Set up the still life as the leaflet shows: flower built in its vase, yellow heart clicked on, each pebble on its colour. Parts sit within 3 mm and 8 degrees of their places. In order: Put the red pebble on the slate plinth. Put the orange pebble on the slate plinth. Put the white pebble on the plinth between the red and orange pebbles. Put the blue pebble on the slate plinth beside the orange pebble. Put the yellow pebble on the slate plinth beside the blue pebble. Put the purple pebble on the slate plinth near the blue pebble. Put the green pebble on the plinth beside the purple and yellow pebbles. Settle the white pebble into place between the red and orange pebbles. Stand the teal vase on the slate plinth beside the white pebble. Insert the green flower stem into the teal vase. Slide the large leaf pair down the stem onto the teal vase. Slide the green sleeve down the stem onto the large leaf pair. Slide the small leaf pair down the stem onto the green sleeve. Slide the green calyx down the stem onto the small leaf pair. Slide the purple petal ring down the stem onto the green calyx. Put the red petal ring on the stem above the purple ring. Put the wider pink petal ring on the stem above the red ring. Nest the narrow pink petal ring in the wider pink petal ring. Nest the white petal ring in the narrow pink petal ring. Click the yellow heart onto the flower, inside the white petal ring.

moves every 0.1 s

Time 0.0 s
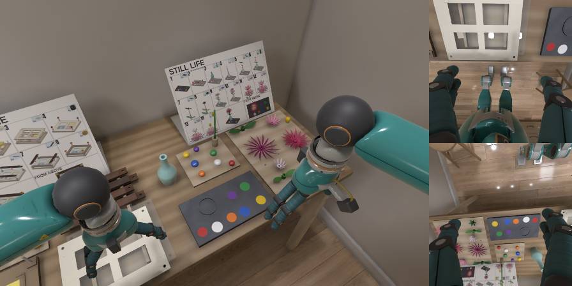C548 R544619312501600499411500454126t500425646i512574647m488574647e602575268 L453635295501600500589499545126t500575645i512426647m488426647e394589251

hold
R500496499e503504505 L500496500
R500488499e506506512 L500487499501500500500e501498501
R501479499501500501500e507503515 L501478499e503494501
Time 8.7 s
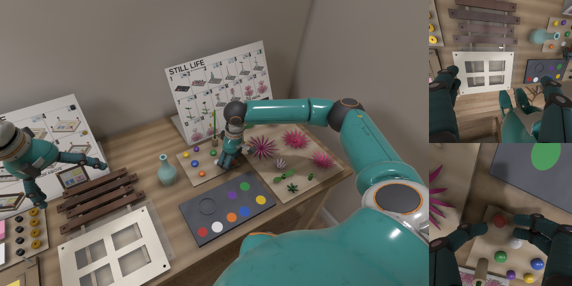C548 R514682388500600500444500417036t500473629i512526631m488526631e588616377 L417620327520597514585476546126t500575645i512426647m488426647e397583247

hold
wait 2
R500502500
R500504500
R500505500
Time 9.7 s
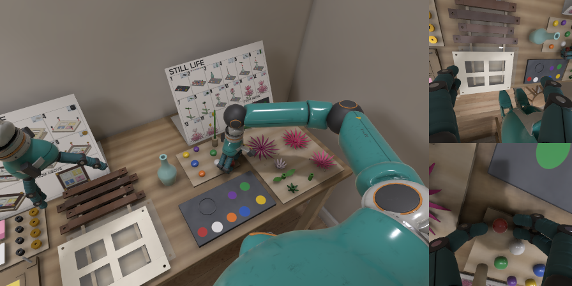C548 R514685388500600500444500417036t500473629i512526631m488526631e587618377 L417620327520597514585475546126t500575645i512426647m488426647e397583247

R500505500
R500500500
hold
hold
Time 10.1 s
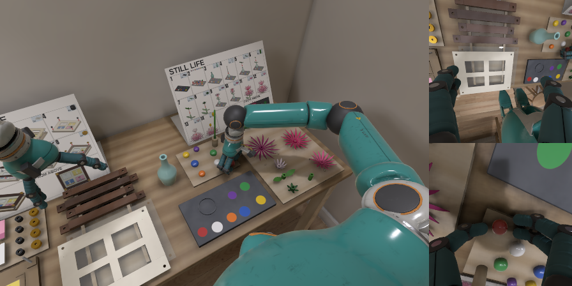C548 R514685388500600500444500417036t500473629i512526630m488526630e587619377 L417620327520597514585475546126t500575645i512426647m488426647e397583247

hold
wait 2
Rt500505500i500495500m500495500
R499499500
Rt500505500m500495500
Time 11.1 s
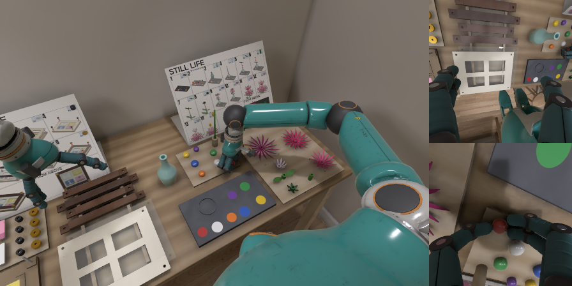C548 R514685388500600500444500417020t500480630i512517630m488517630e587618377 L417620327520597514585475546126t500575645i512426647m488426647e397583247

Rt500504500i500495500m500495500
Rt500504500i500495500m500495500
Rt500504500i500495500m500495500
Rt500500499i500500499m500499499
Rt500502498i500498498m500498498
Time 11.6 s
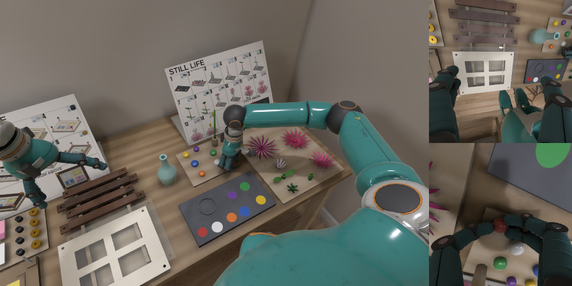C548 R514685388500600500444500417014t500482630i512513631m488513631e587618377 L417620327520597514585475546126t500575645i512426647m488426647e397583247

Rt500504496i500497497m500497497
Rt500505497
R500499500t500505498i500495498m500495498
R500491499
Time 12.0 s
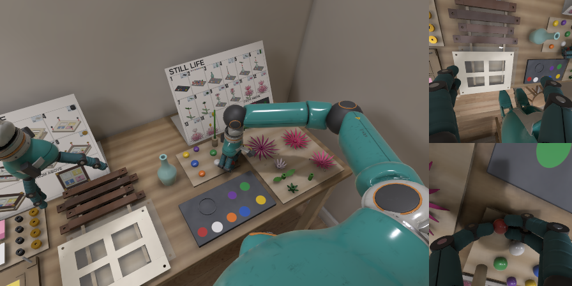C548 R514685388500600500444500417013t500483628i512513630m488513630e587618377 L417620327520597514585475546126t500575645i512426647m488426647e397583247

R498483495
R493479481
R489481467
R485487457
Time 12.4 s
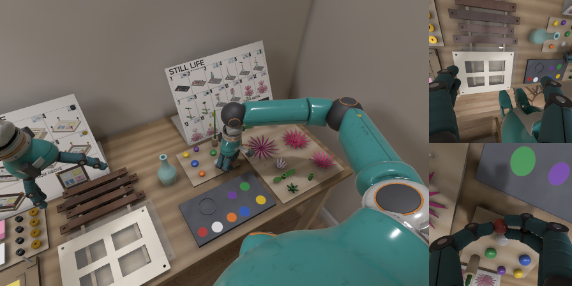C548 R511677380500600500444500417013t500483629i512513630m488513631e586616378 L417620327520597514585476546126t500575645i512426647m488426647e397583247

R483492453
R482496452
R482498451
R483499451
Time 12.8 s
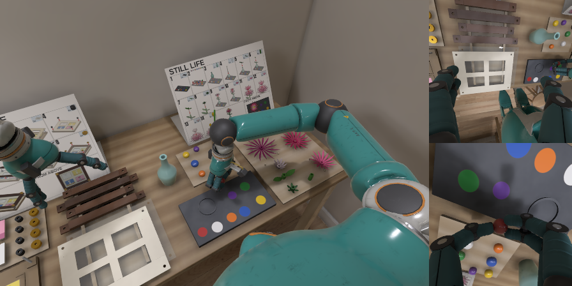C548 R503675360500600500444500417013t500483629i512513630m488513631e576618377 L417620327520597514585476546126t500575645i512426647m488426647e397583247

R483499451
R483500451e466505494
R483500451499500500500
R483502453
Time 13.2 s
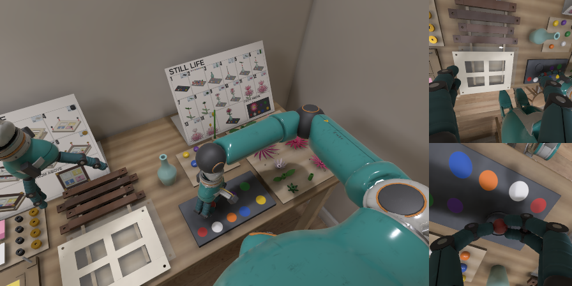C548 R496674338500600500444500417013t500483629i512513630m488513631e561621375 L417620327520597514585476546126t500575645i512426647m488426647e397583247

R485504457
R489507469
R493508481
R497506491
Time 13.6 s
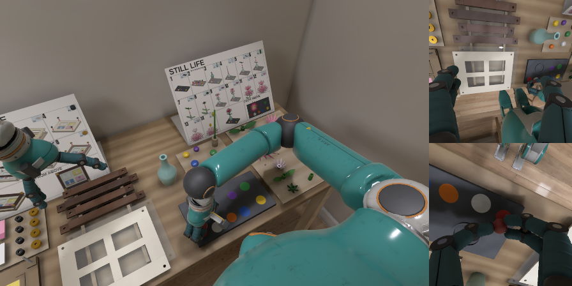C548 R491677325500600500444500417013t500483629i512513630m488513631e549624370 L417620327520597514585476546126t500575645i512426647m488426647e397583247

hold
hold
hold
R499505501
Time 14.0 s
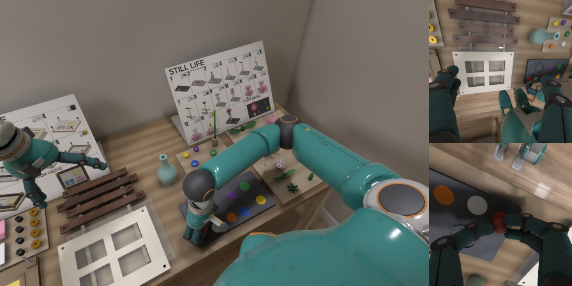C548 R490678324500600500444500417013t500483629i512513630m488513631e549625370 L417620327520597514585475546126t500575645i512426647m488426647e397583247

R498510501
R498511501
R499510501
R500508500
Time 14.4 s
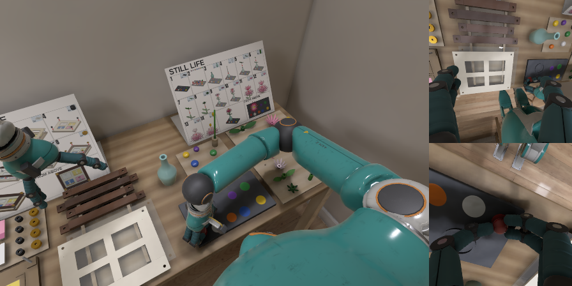C548 R490682324500600500444500417013t500483629i512513630m488513631e549627369 L417620327520597514585475546126t500575645i512426647m488426647e397583247

R500506500
R500503500
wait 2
R500501500
R500503500
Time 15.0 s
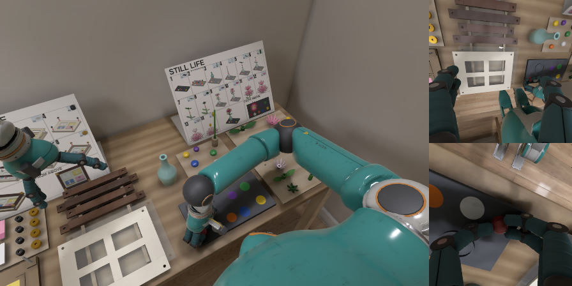C548 R490684324500600500444500417013t500483629i512513630m488513630e549628369 L417620327520597514585475546126t500575645i512426647m488426647e397583247

R500500500
hold
hold
hold
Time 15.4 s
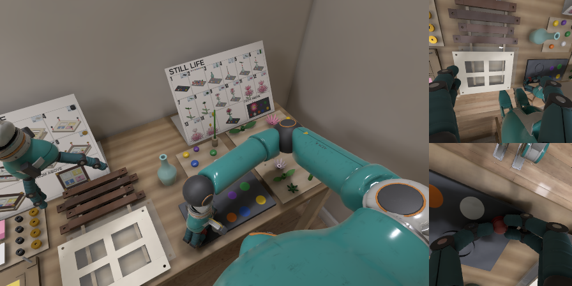C548 R490684324500600500444500417013t500483629i512513630m488512630e549628369 L417620327520597514585475546126t500575645i512426647m488426647e397583247

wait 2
Rt500503499i500496498m500496498
Rt500501500i500498499m500498499
R500500501t500499500i500501500m500501500
Rt500498500i500502500m500502500
Rt500497500i500503500m500503500
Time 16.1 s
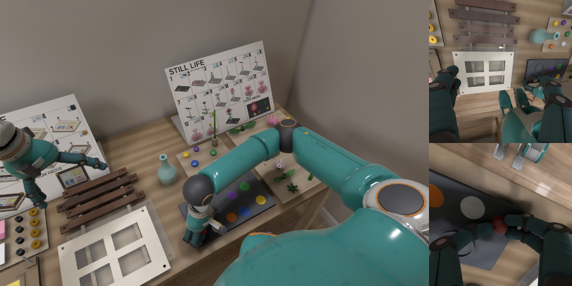C548 R490683324500600500444500417016t500481629i512514630m488514630e550628369 L417620327520597514585475546126t500575645i512426647m488426647e397583247

Rt500496500i500504500m500504500
R500500500i500506500m500506500
Rt500499500
hold
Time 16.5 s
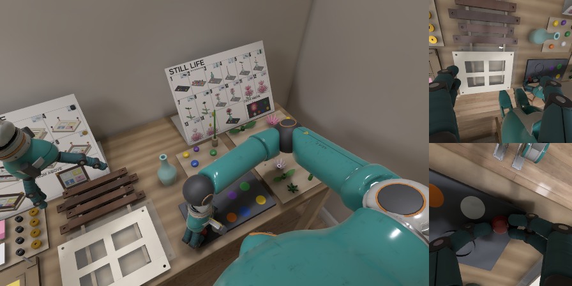C548 R490683324500600500444500417025t500478629i512520630m488520630e550628369 L417620327520597514585475546126t500575645i512426647m488426647e397583247

hold
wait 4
R500492500t500494500i500506500m500507500
R500483503t500492501i500508500m500508500
R499479516
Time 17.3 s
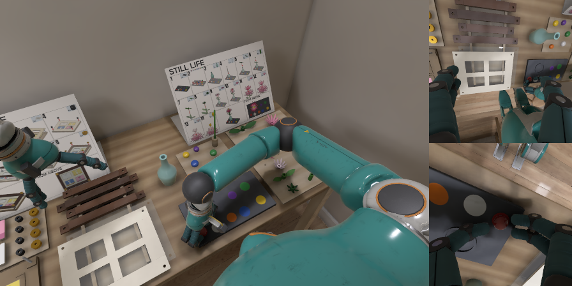C548 R490680325500600500444500417034t500474629i512524631m488525631e549626370 L417620327520597514585475546126t500575645i512426647m488426647e397583247

R498481529t500496500m500504500
R498486541
R497493547
R497499548
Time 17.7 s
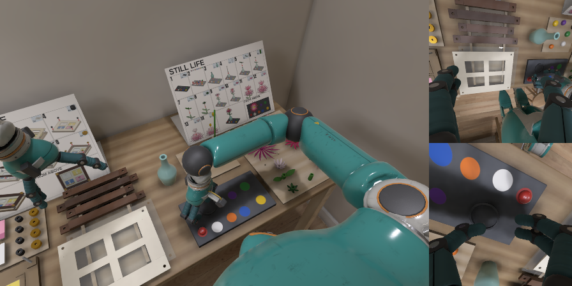C548 R489674341500600499444500417041t500470629i512528631m488528631e556620374 L417620327520597515585475546126t500575645i512426647m488426647e397583247

R497501549501500501500
R498502549
R498503549
R497505546
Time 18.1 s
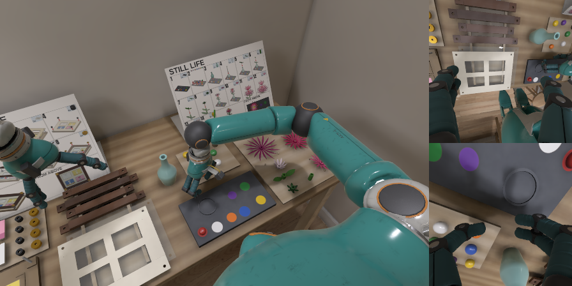C548 R488675362500600500444500417041t500470629i512528631m488528631e562618376 L417620327520597514585475546126t500575645i512426647m488426647e397583247

R497507541
R498509529
R499510518
R500506508
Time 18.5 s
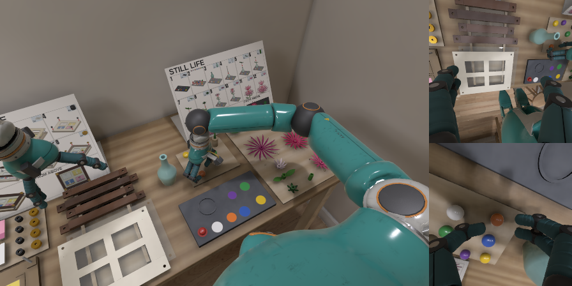C548 R487678375500600499444499417041t500470629i512528631m488528631e562619376 L417620327520597514585476546126t500575645i512426647m488426647e397583247

R500502502
hold
hold
R500506500t500506500i500496500m500496500
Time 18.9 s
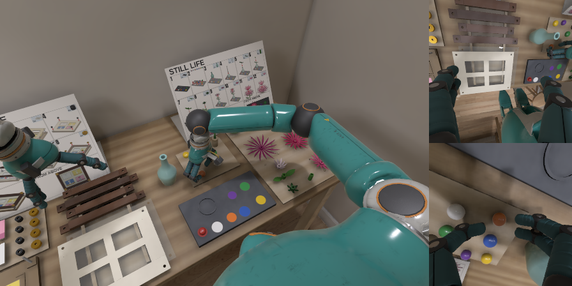C548 R487679376499600500444500417041t500470629i512528631m488528631e562619375 L417620327520597514585475546126t500575645i512426647m488426647e397583247

R500512501t500507500i500495500m500495500
R500514501500500499500i500495500m500495500
R500513500i500495500m500495500
R500508500i500495500m500495500
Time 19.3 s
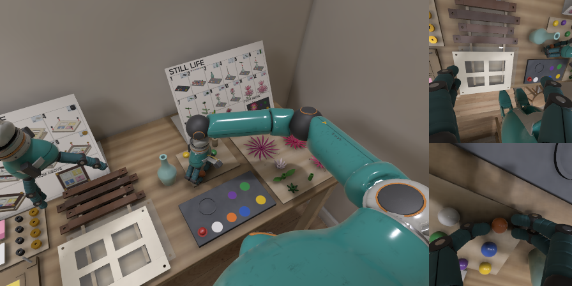C548 R487685376500600500444500417029t500477629i512522630m488522631e562622375 L417620327520597514585475546126t500575645i512426647m488426647e397583247

Rt500501500i500495500m500495500
Rt500502500i500495500m500495500
Rt500503500i500495500m500495500
Rt500504500i500495500m500495500
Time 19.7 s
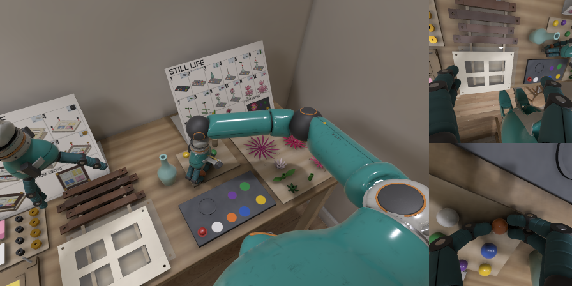C548 R487685376500600500444500417021t500479629i512516631m488517631e562622375 L417620327520597514585475546126t500575645i512426647m488426647e397583247

Rt500504500i500495500m500495500
Rt500504500i500495500m500495500
Rt500499500i500495500m500499500
Rt500501499i500499499m500499499
Rt500503498i500498498m500497498
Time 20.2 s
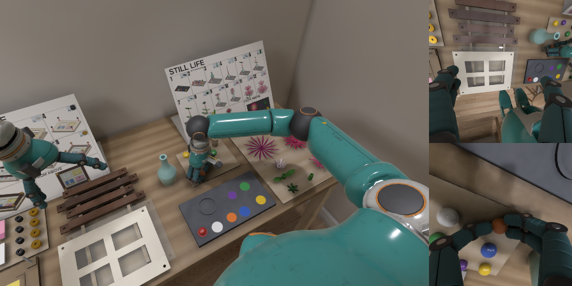C548 R487685376500600500444500417016t500480630i512512631m488514631e562622375 L417620327520597514585475546126t500575645i512426647m488426647e397583247

Rt500505498
Rt500504498
R500499500t500504499i500497499m500496499
R501491498t500504498m500496498
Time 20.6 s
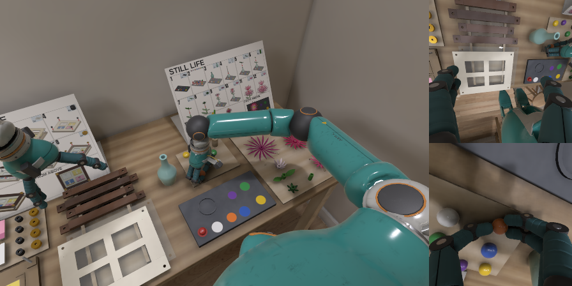C548 R487685376500600500444500417016t500481629i512513631m488514631e562622375 L417620327520597514585475546126t500575645i512426647m488426647e397583247

R503482495
R510479483e510488505
R519481469
R525487459
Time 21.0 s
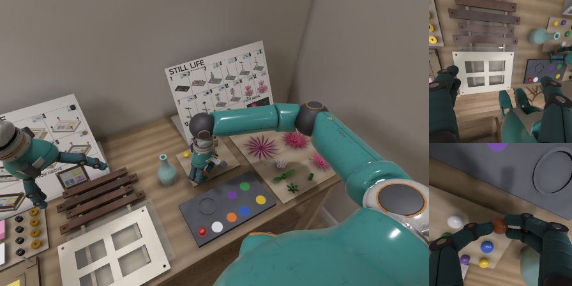C548 R492677369500600500444500417015t500481629i512513631m488514631e566618376 L417620327520597514585475546126t500575645i512426647m488426647e397583247

R528492456i500496498m500495498
R529497455t500505498m500494497
R528500455i500495497
R527505456
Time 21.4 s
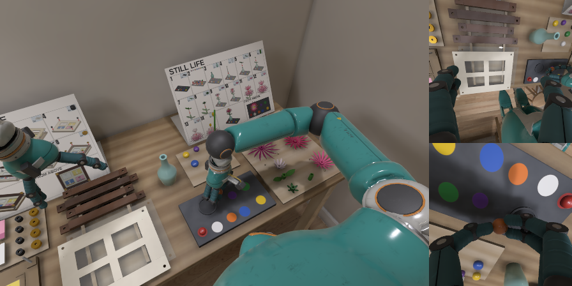C548 R504675349500600501444501417015t500481629i512513631m488514631e573619377 L417620327520597514585475546126t500575645i512426647m488426647e397583247

R525510459
R518516470
R511519482
R505517492
